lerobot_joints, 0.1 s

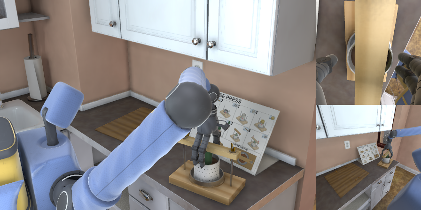R joints 152 33 -128 116 -71 45 -43, 622 -193 1064, 0 1 -100, -90 -44 0, 124, tips 0 -76 177, 15 71 178, -15 70 178. Torso joints 445. Base. Camera -135 -1251 1826, 42 82 -39, 88 -46 -3
{"j1.pos": 152.1, "j2.pos": 33.4, "j3.pos": -127.5, "j4.pos": 115.7, "j5.pos": -70.8, "j6.pos": 45.2, "j7.pos": -43.4, "grip.pos": 82, "thumb_x.pos": 0.0, "thumb_y.pos": -76.3, "thumb_z.pos": 176.9, "index_x.pos": 15.2, "index_y.pos": 70.7, "index_z.pos": 177.9, "middle_x.pos": -15.2, "middle_y.pos": 70.3, "middle_z.pos": 178.0, "t1.pos": 445.3, "forward.pos": 0.0, "left.pos": 0.0, "turn_left.pos": 0.0}

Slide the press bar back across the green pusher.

{"j1.pos": 150.7, "j2.pos": 34.0, "j3.pos": -127.2, "j4.pos": 117.1, "j5.pos": -69.9, "j6.pos": 43.3, "j7.pos": -41.9, "grip.pos": 82, "thumb_x.pos": 0.0, "thumb_y.pos": -76.2, "thumb_z.pos": 176.9, "index_x.pos": 15.2, "index_y.pos": 70.4, "index_z.pos": 177.7, "middle_x.pos": -15.2, "middle_y.pos": 70.5, "middle_z.pos": 177.9, "t1.pos": 445.3, "forward.pos": 0.0, "left.pos": 0.0, "turn_left.pos": 0.0}
